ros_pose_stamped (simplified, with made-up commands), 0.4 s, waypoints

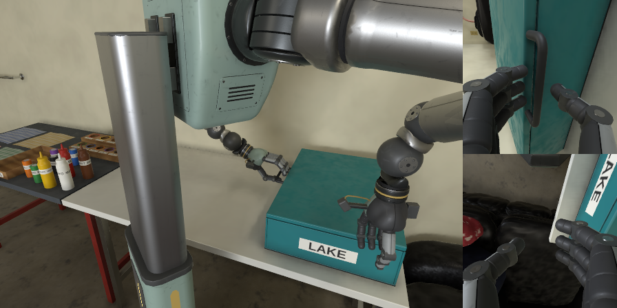R 287 -326 188, 0 -1 -100, 64 77 -1, 40, tips 0 -29 145, 23 28 147, 0 28 147, -23 28 146. L 424 158 126, 51 -72 -47, -27 38 -88, 32, tips 0 23 145, 23 -24 147, 0 -27 147, -23 -24 147. Base. Camera -236 -579 648, 47 79 -41, 86 -51 -1
right_pose: {position: {x: 0.2871, y: -0.3257, z: 0.1877}, orientation: {x: 0.338, y: 0.941, z: -0.005, w: 0.002}}
right_gripper: {position: 0.0396}
right_thumb: {thumb_x: 0.0000, thumb_y: -0.0292, thumb_z: 0.1451}
right_index: {index_x: 0.0230, index_y: 0.0282, index_z: 0.1465}
right_middle: {middle_x: 0.0000, middle_y: 0.0280, middle_z: 0.1466}
right_ring: {ring_x: -0.0230, ring_y: 0.0280, ring_z: 0.1464}
left_pose: {position: {x: 0.4236, y: 0.1582, z: 0.1255}, orientation: {x: -0.260, y: 0.816, z: -0.492, w: 0.156}}
left_gripper: {position: 0.0324}
left_thumb: {thumb_x: 0.0000, thumb_y: 0.0231, thumb_z: 0.1450}
left_index: {index_x: 0.0230, index_y: -0.0239, index_z: 0.1468}
left_middle: {middle_x: 0.0000, middle_y: -0.0270, middle_z: 0.1474}
left_ring: {ring_x: -0.0230, ring_y: -0.0243, ring_z: 0.1469}
base: {forward: 0.0000, left: 0.0000, turn_left: 0.000}

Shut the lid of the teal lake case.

right_pose: {position: {x: 0.2862, y: -0.3249, z: 0.1879}, orientation: {x: 0.338, y: 0.941, z: -0.004, w: 0.002}}
right_gripper: {position: 0.0395}
right_thumb: {thumb_x: 0.0000, thumb_y: -0.0287, thumb_z: 0.1450}
right_index: {index_x: 0.0230, index_y: 0.0283, index_z: 0.1465}
right_middle: {middle_x: 0.0000, middle_y: 0.0274, middle_z: 0.1465}
right_ring: {ring_x: -0.0230, ring_y: 0.0273, ring_z: 0.1463}
left_pose: {position: {x: 0.4240, y: 0.1579, z: 0.1263}, orientation: {x: -0.261, y: 0.818, z: -0.490, w: 0.153}}
left_gripper: {position: 0.0390}
left_thumb: {thumb_x: 0.0000, thumb_y: 0.0288, thumb_z: 0.1448}
left_index: {index_x: 0.0230, index_y: -0.0272, index_z: 0.1468}
left_middle: {middle_x: 0.0000, middle_y: -0.0270, middle_z: 0.1464}
left_ring: {ring_x: -0.0230, ring_y: -0.0262, ring_z: 0.1470}
